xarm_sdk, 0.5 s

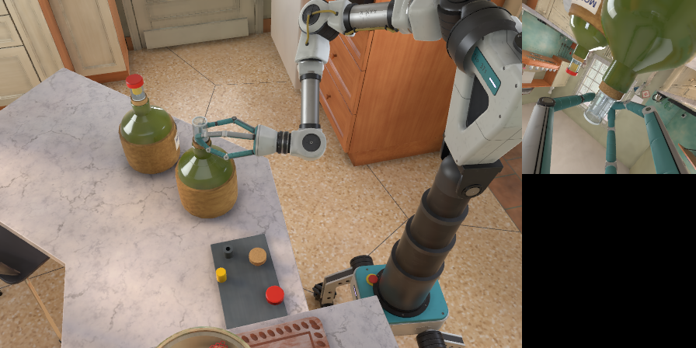R 642 -181 283, 98 -19 0, 19 98 -1, 24, tips 0 -35 199, 2 9 200, -5 9 200. Base. Camera 549 687 1137, -5 -65 -76, -100 8 0
arm.set_servo_cartesian([641.8, -181.1, 282.8, -47.4, 89.6, -58.1])
arm.set_gripper_position(116)
arm.move_thumb(0.0, -35.4, 198.6)
arm.move_index(2.3, 9.2, 200.0)
arm.move_middle(-4.7, 8.7, 200.0)
base.move(0.0, 0.0, 0.0)

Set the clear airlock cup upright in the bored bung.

arm.set_servo_cartesian([639.8, -182.1, 264.8, -98.8, 89.6, -109.7])
arm.set_gripper_position(317)
arm.move_thumb(0.0, 12.5, 181.6)
arm.move_index(-45.3, -25.9, 162.0)
arm.move_middle(45.6, -26.4, 162.1)
base.move(-0.1, 0.0, 0.0)
